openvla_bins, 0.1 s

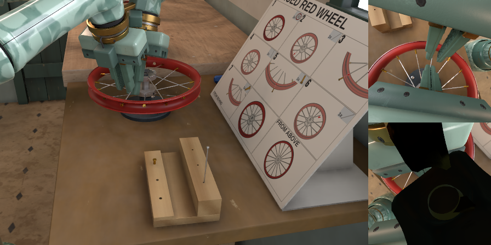R -117 -77 726, 8 65 75, 95 18 -26, 10. L -106 -70 769, -16 98 12, -95 -18 25, 0. Base. Camera 406, 3 -86 -50

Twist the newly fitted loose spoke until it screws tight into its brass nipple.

128 129 128 128 128 128 23 128 128 128 128 128 128 0 128 128 128
